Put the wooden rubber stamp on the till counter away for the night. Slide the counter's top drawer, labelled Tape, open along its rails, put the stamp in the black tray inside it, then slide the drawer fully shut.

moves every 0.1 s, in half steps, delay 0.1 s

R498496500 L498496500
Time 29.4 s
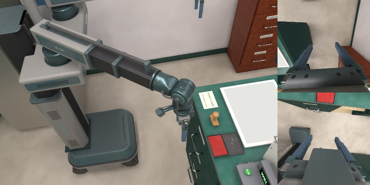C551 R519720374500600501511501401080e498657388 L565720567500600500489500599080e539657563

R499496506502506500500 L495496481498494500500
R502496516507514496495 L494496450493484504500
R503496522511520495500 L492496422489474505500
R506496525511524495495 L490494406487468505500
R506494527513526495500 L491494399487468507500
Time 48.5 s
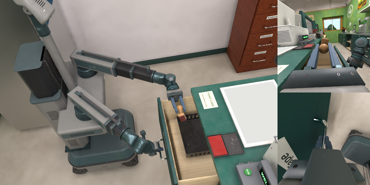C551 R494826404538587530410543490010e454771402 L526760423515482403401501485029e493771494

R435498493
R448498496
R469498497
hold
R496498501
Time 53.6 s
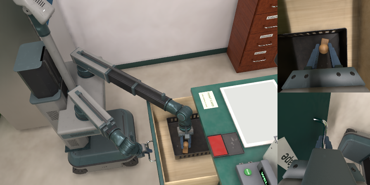C551 R480826402538587530410543490010e440771402 L533831408503596471401500489029e511771442

L500502498506500501500
L500500498506500501500
R499498502500500500500 L499496502500500500500
hold
L500498500
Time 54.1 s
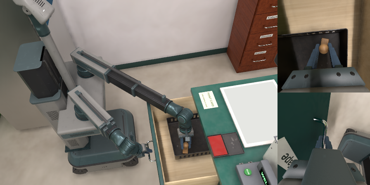C551 R480826402538587530410543490010e441771402 L533832408503597475401500489029e511771439

hold
hold
hold
L499496502498500500517
hold
L499496502498500500500
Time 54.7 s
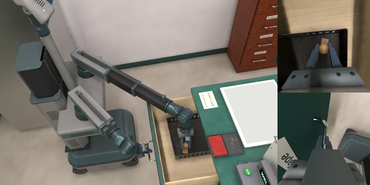C551 R480826402538587530410543489010e441771402 L533832408503597475401500489029e511771439

hold
hold
hold
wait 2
L500490498489500498500
L501484494479500497500
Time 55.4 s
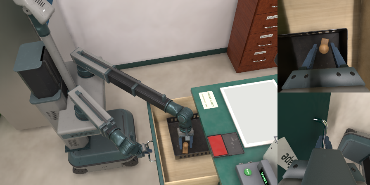C551 R480826402538587530410543489010e440771402 L533832408503597474401500489046e511771440

L500476492472498494500
L501470485468498493500
L500462482466498494500
L501458477466496494500
L497452470466498494500
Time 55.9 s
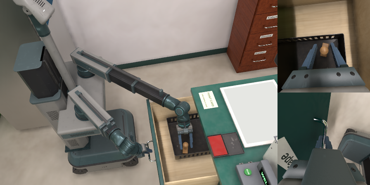C551 R480826402539587530410543489010e440771402 L533825405507586450401501487046e508771450

L495448462464498494500
L496444456464498494500
L494440450464498494500
L493436444464498494500
L492432438464498494500
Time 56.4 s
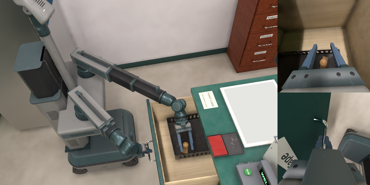C551 R480826402539587530410543489010e440771402 L533812394513565425401502485046e504771455

L492430438464498494500
L490428441464498494500
L491426451466500494500
L488422460464500494500
L485420479464498494500
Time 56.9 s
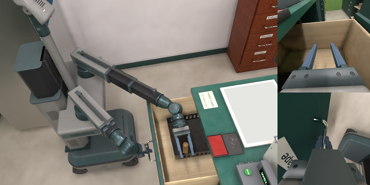C551 R480826402539587530410543489010e440771402 L530794378517537409402502483046e500771450

L482420504464498494500
L478420536466500494500
L476422563466500494500
L474430582470500495500
L473438588474502496500
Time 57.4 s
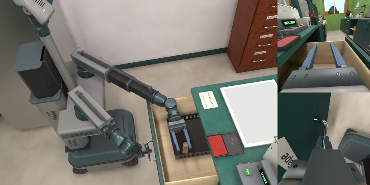C551 R480826402539587530410543489010e440771402 L526775382519505402402501481046e493771458

L476446592476502495500
R502498501 L477450594479500497500
R515498503 L477456594481500496500
R534498506 L480460589483502498500
R557498507 L485468575487502497500
